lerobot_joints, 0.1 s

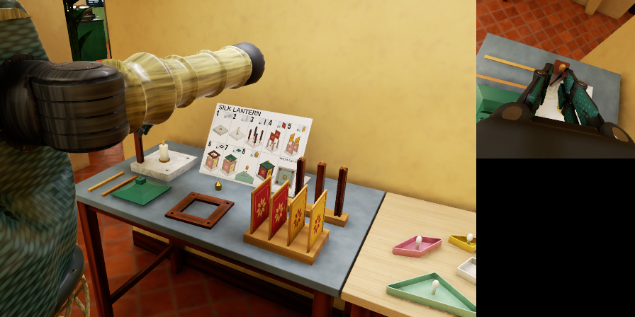R joints 89 23 71 77 111 37 -28, 911 74 188, 20 56 -80, 94 -34 0, 21. Torso joints 775. Base. Camera -474 -565 718, 90 16 -41, 17 -98 0
{"j1.pos": 89.4, "j2.pos": 23.5, "j3.pos": 71.0, "j4.pos": 77.1, "j5.pos": 110.9, "j6.pos": 36.9, "j7.pos": -27.9, "grip.pos": 19, "t1.pos": 775.2, "forward.pos": 0.0, "left.pos": 0.0, "turn_left.pos": 0.0}

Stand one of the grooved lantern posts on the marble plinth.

{"j1.pos": 89.1, "j2.pos": 23.4, "j3.pos": 71.0, "j4.pos": 76.9, "j5.pos": 110.8, "j6.pos": 36.6, "j7.pos": -28.1, "grip.pos": 0, "t1.pos": 775.2, "forward.pos": 0.1, "left.pos": 0.0, "turn_left.pos": 0.0}
